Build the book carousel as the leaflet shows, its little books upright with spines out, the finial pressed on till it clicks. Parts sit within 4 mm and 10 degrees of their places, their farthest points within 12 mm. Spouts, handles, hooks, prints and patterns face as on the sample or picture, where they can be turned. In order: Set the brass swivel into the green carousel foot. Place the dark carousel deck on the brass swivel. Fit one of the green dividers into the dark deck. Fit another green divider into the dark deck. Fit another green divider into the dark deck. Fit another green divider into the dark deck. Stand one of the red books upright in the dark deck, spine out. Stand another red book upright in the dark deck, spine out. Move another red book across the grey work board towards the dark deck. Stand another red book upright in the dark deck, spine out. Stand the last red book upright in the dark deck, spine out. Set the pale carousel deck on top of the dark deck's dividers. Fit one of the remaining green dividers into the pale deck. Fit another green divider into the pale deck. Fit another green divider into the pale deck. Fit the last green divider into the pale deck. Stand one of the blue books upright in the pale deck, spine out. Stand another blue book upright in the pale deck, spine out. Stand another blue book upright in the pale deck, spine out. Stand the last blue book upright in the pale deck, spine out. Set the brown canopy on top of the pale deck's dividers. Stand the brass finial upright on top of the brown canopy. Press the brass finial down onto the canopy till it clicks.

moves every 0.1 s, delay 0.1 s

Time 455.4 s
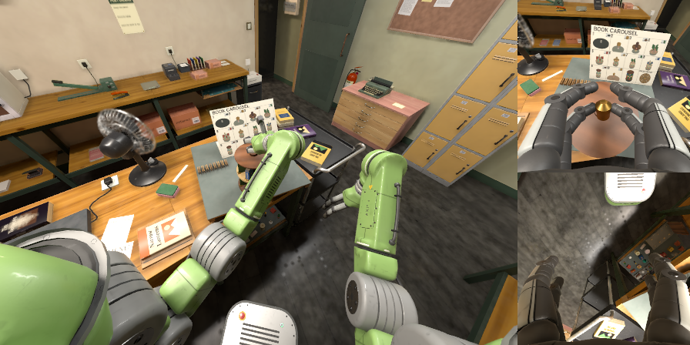C548 R581643326500600500402500518126t518426647i518574647m482574647r482426647e559607257 L497607387462548579589498545016t518516647i518484646m482482647r482518647e477607280 E510548

L499502499513500507500m500524489
L499502499512500506500m500525489r500475489
L499503499511500505500
L499503499511500505500
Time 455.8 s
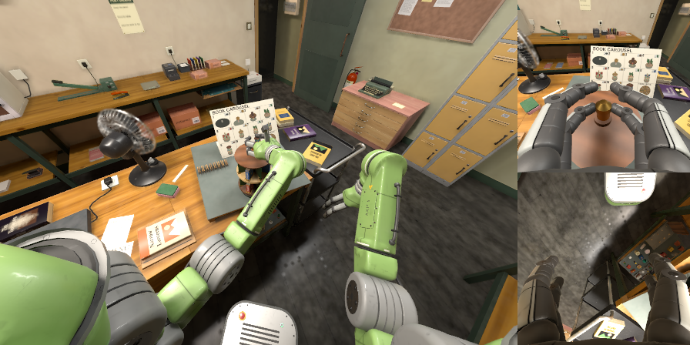C548 R581643326500600500402500518126t518426647i518574647m482574647r482426647e559607257 L497608388458529586590499544016t518516647i518484646m482482647r482518647e476613276 E510548

L499503499510500504500m500526489
L499502500509500504500r500474489
L499502499506500503500r500474488
Lm500526488
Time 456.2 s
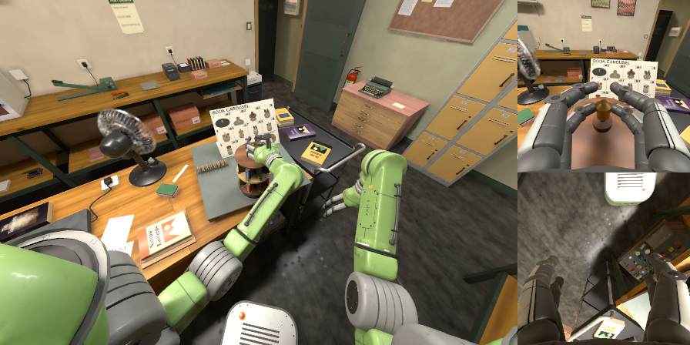C548 R581643326500600500402500518126t518426647i518574647m482574647r482426647e559607257 L497609388457514589590499544016t518516647i518484646m482482647r482518647e475617275 E510548

Lm500527488r500473488
hold
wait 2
L498500500m500528487r500472487
L497501502500500501500
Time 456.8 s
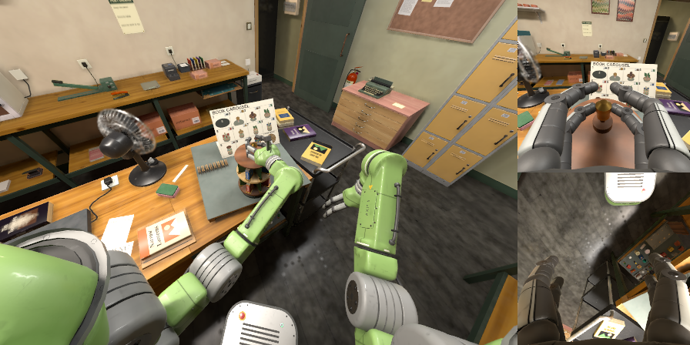C548 R581643326500600500402500518126t518426647i518574647m482574647r482426647e559607257 L497609388457513589590499544016t518516647i518484646m482482647r482518647e475617275 E510548

L498502501
L498502500r500471487
Lm500529487
Lr500471486
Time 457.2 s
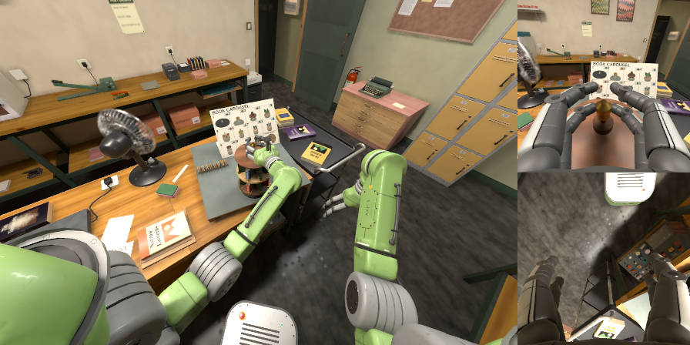C548 R581643326500600500402500518126t518426647i518574647m482574647r482426647e559607257 L496610389457513589590500544016t518516647i518484646m482482647r482518647e475618275 E510548

hold
Lm500529486
Lm500530486r500470486
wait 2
L500500499r500470485
L500501498m500531485r500469485
L500502498
L499503499
